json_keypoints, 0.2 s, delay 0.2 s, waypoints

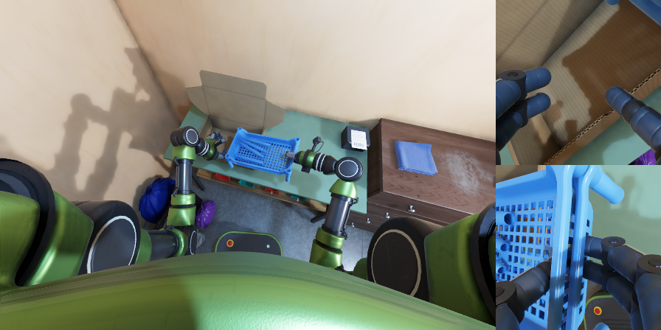R 462 -151 1004, 51 30 -81, -8 -92 -39, 1, tips 0 -10 145, 12 8 145, -12 7 146. L 544 161 935, 67 -24 -70, -70 -50 -51, 44, tips 0 31 145, 12 -30 147, -12 -30 146. Base. Camera 95 5 1661, 43 3 -90, 7 -100 0
{"right": {"points": [401.0, -187.3, 1101.5, 462.5, -142.0, 1008.4, 460.9, -161.0, 1000.4], "thumb": [0.0, -10.5, 144.9], "index": [11.5, 7.6, 145.4], "middle": [-11.5, 7.0, 145.9]}, "left": {"points": [463.3, 190.0, 1018.6, 521.6, 144.6, 918.8, 566.7, 176.6, 951.2], "thumb": [0.0, 31.0, 145.3], "index": [11.5, -30.1, 146.6], "middle": [-11.5, -30.2, 146.2]}, "base": [0.0, 0.0, 0.000]}

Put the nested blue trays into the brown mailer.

{"right": {"points": [400.0, -187.5, 1102.7, 461.2, -142.0, 1009.5, 459.7, -160.3, 1001.7], "thumb": [0.0, 14.5, 129.8], "index": [11.5, 1.4, 143.3], "middle": [-11.5, -11.0, 136.9]}, "left": {"points": [462.7, 189.7, 1018.7, 521.4, 144.6, 919.1, 565.9, 176.2, 951.1], "thumb": [0.0, 30.4, 145.4], "index": [11.5, -29.2, 146.4], "middle": [-11.5, -30.1, 146.0]}, "base": [-2.2, 1.6, 0.022]}
